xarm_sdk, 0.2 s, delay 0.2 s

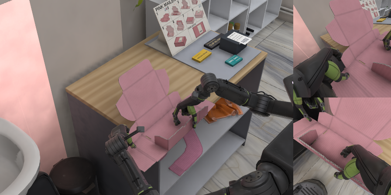R 503 1 27, -30 25 -92, 94 26 -23, 64, tips 15 7 125, 24 87 125, 6 84 123, -10 40 66, -22 39 60. L 602 238 36, -2 -49 -87, -93 34 -17, 52, tips 15 -13 125, 24 -81 125, 7 -80 125, -10 -40 66, -21 -39 60. Base. Camera -187 911 1175, 54 -53 -66, -71 -71 -1
right.set_servo_cartesian([503.3, 0.6, 26.8, -165.9, -17.9, 100.8])
right.set_gripper_position(568)
right.move_thumb(14.9, 6.7, 125.0)
right.move_index(23.5, 87.2, 125.1)
right.move_middle(6.5, 84.4, 123.4)
right.move_ring(-10.0, 39.8, 66.1)
right.move_little(-21.7, 39.0, 59.7)
left.set_servo_cartesian([601.7, 238.0, 36.3, -169.0, -27.1, -115.0])
left.set_gripper_position(464)
left.move_thumb(15.1, -13.1, 124.6)
left.move_index(23.8, -80.9, 125.3)
left.move_middle(6.7, -80.2, 124.9)
left.move_ring(-9.6, -39.8, 66.1)
left.move_little(-21.3, -39.2, 59.7)
base.move(0.0, 0.0, 0.0)

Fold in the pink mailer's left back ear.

right.set_servo_cartesian([502.5, -0.5, 11.4, -163.4, -17.4, 100.1])
right.set_gripper_position(676)
right.move_thumb(14.8, 9.1, 125.3)
right.move_index(23.5, 87.4, 125.1)
right.move_middle(4.1, 112.6, 124.3)
right.move_ring(-10.0, 40.0, 65.4)
right.move_little(-21.5, 38.9, 59.8)
left.set_servo_cartesian([556.8, 231.6, 38.3, -160.9, -14.1, -127.3])
left.set_gripper_position(457)
left.move_thumb(15.2, -13.1, 124.6)
left.move_index(23.9, -80.1, 125.0)
left.move_ring(-9.7, -39.6, 65.5)
left.move_little(-20.7, -39.2, 59.3)
base.move(0.1, 0.0, 0.0)
